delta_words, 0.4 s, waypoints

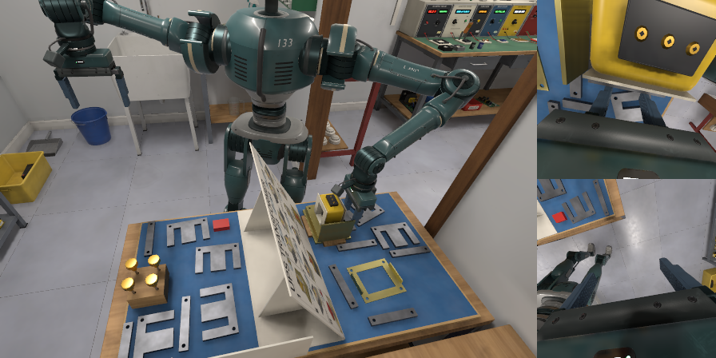R -407 338 653, 1 100 1, -99 1 -15, 110. L 280 645 577, 0 100 0, -21 0 98, 47. Base. Camera 693, 3 66 75, 100 -4 0

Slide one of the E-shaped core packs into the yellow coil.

R down 1 L left 16 up 1 near 3 tipaway 0 B500500500
